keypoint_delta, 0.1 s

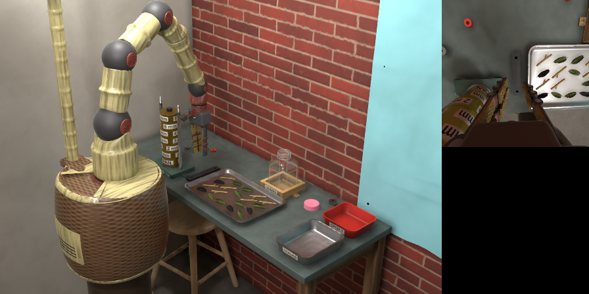R -87 1166 2309, 3 100 -4, 65 -5 -76, 36. Base. Camera 2046, 0 45 89, 100 0 0

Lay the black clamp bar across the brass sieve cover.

R502541494503500501502499501 B500500500
